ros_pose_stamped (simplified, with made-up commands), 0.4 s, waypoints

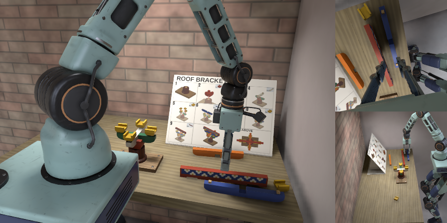R 341 -303 109, -1 2 -100, -100 1 1, 39. Base. Camera -363 -284 524, 91 22 -35, 24 -97 0
pose: {position: {x: 0.3414, y: -0.3029, z: 0.1087}, orientation: {x: -0.702, y: 0.712, z: 0.011, w: 0.005}}
gripper: {position: 0.0385}
base: {forward: 0.0000, left: 0.0000, turn_left: 0.000}

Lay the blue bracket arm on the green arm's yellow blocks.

pose: {position: {x: 0.3234, y: -0.3595, z: 0.0761}, orientation: {x: -0.703, y: 0.712, z: 0.005, w: 0.003}}
gripper: {position: 0.0379}
base: {forward: 0.0002, left: 0.0000, turn_left: 0.000}
